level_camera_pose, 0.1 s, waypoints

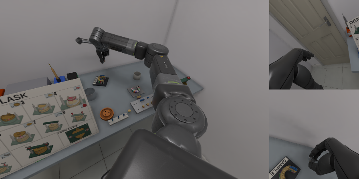R -197 390 646, -1 100 2, -14 -2 99, 9, tips 14 33 125, 23 56 126, 6 59 125, -10 42 58, -22 41 52. L -491 252 -216, -30 94 17, 81 34 -47, 96, tips 15 12 123, 21 -106 124, 4 -106 125, -13 -107 122, -28 -104 102. Base. Head -60 43. Camera 1318, 6 72 70, 100 -9 0
R451597412499600502486498599009t500500500i500500500m500500500r500500500l500500500 L377563196470594517581534453096t500500500i500500500m500500500r500500500l500500500 B500500500 E500500

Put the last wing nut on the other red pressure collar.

R451596411500600502486498599000t501507498i500497499m500496499r500501499l500499501 L377563196471594518581534453096
